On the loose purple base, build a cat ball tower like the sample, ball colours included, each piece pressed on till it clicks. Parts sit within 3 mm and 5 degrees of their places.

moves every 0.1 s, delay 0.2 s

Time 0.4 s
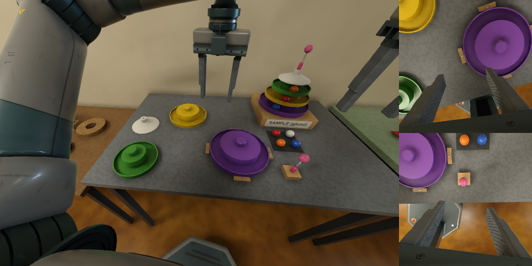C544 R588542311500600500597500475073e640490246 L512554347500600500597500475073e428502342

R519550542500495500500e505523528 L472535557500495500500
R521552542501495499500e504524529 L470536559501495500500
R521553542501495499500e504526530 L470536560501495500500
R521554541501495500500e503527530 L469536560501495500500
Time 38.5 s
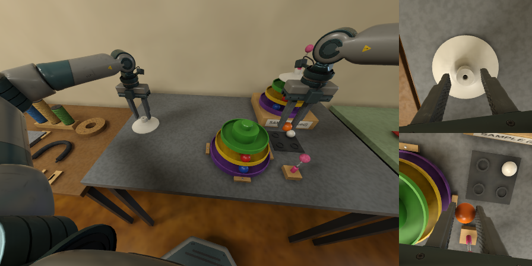C544 R581584347501600501600499491034e633506280 L425607388500600500600500491053e369541324

R433478464e469473509 L501505499500500500467
R433485464e467475511
R435493465e465479514 L501499499
R446504470
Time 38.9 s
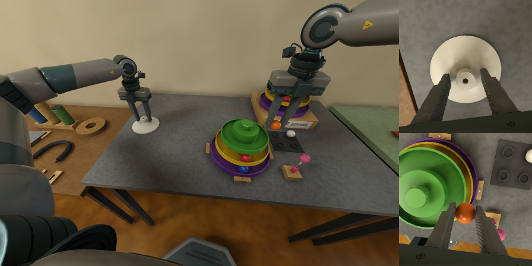C544 R561575337501600501600499491034e625496281 L425611388500600500600500491052e369542324

R460515478 L500497499
R477525486 L501495499
R489532493 L501491499
R497532497e498513513 L501481499
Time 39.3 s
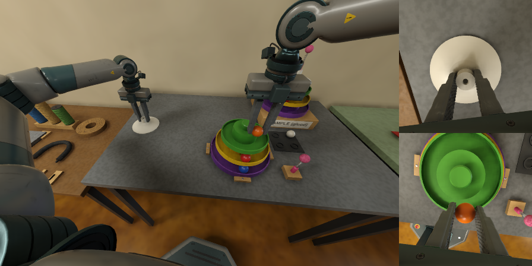C544 R544575328501600500600499491034e615490285 L426611388500600500600500491031e369542325

R499529499 L501472498
R500522500 L500464498
R500517500 L500462498
R501511500 L500470499
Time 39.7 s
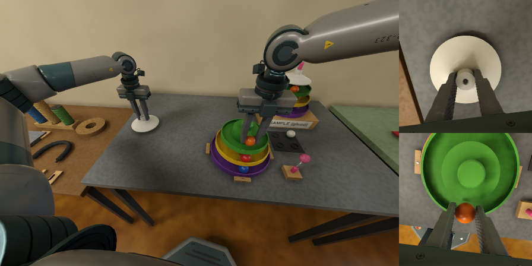C544 R541584327500600500600500491034e614494289 L426607388500600500600500491031e369541324

R501507500500500500510
R501502500
R501499499
R501498499
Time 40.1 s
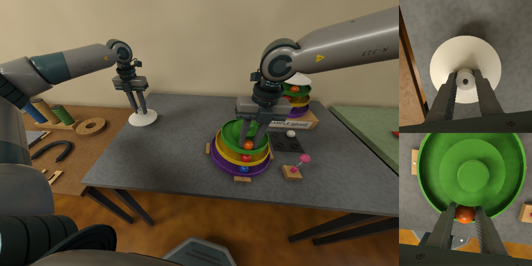C544 R541589327500600500600500491034e614496291 L425598388500600500600500491031e369538324

L501498498
hold
hold
hold
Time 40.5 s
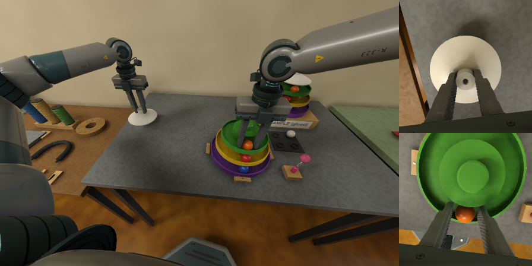C544 R541589327500600500600500491044e614496291 L425597388500600500600500491031e369538324

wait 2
R500493499 L510495495
R501485499 L521490491
R501473499 L539483484
R502464499500500500494e500486488 L553477478e522485516
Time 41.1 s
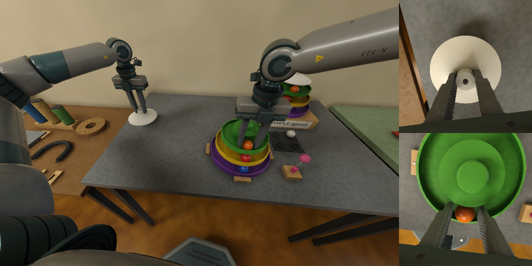C544 R541589327500600500600500491044e614496291 L426597388500600500600500491031e369538324

R508462500498501501500e503488487 L563474474e529481520
R517465503495502501500 L568472472e533478521
R536474507489503502500 L569472471e537477522
R552483511483505504500 L571472471
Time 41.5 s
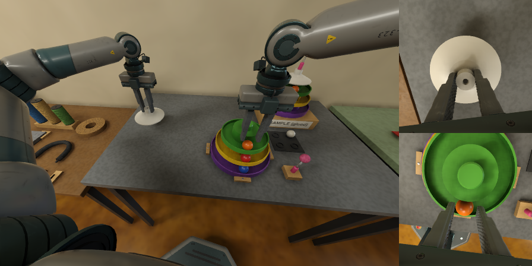C544 R541580327500600500600500491038e614492287 L439591383500600500600500491031e375534328

R566494513479506505500 L571473471
R572503513476507505500e527538506 L571473471
R573512510475507505500e522540509 L571473470
R572519506475507505500e518541512 L570473470
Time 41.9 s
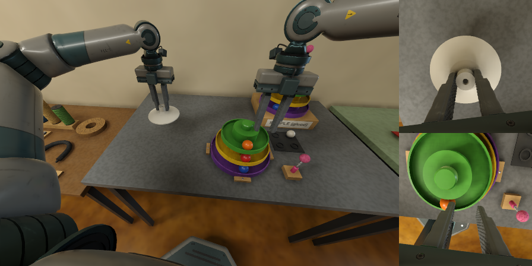C544 R554573331497599485599501486038e621496285 L460584375499600500600501491031e386527335

R568529500475507505500e516544513 L570474470
R563537494476507504500e515546513 L570474470
R552545484476507504500e514547512 L571475470
R538549476478506504500e513546510 L571476470
